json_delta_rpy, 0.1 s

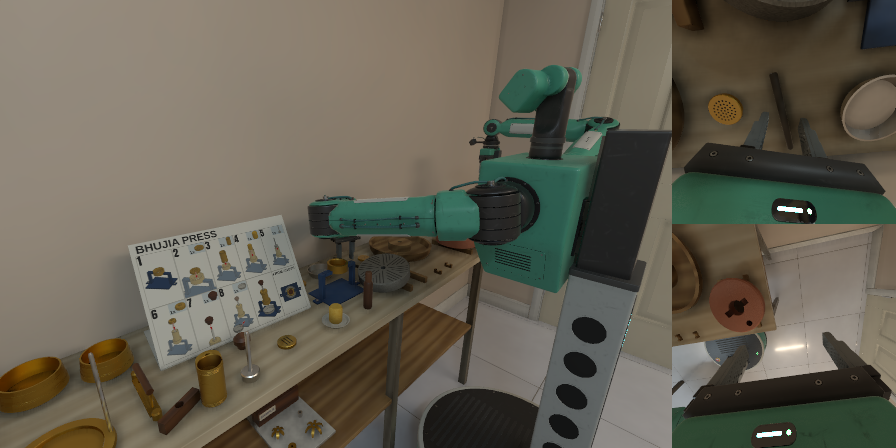R 403 -565 310, 0 0 -100, 0 -100 0, 110. L 659 88 30, -1 1 -100, 29 96 0, 44. Base. Camera -178 966 550, 68 -67 -30, -70 -71 0

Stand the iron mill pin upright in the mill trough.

{"left": {"position": {"x": -0.1, "y": -0.1, "z": -4.1}, "rotation": {"roll": 0.0, "pitch": 0.1, "yaw": 4.4}}}
